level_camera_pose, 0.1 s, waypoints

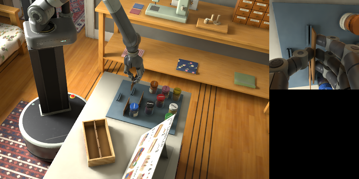R 98 1173 1331, 14 99 -5, 94 -15 -30, 0, tips 0 -11 176, 30 9 178, 0 9 178, -30 10 177. Base. Camera 2087, 6 69 72, 100 -8 0
R525793583514599495594485470000t500500500i500500500m500500500r500500500 B500500500

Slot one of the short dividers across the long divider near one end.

R520790572513599495591486461001t500518491i500491496m500488495r500491496
